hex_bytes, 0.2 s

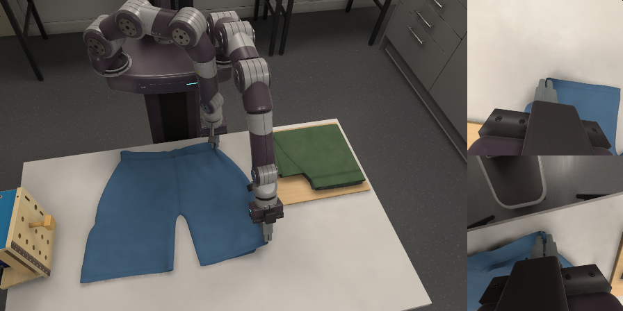R -16 1120 888, 5 100 1, 98 -5 19, 8. L 159 1079 495, 11 89 -45, -97 -1 -25, 3. Base. Camera 1139, 4 80 60, 100 -5 0

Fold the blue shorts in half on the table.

800800800800800800F438507EF763800800800F75800800800
